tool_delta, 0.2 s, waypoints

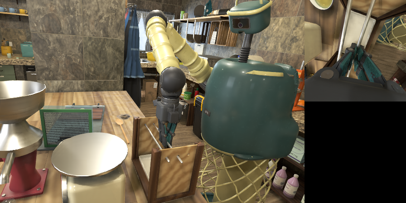R 79 368 613, 0 100 0, 94 0 33, 6. Base. Camera 557, 3 34 94, 100 -8 0

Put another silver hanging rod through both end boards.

R507500499500500500494 B500500500
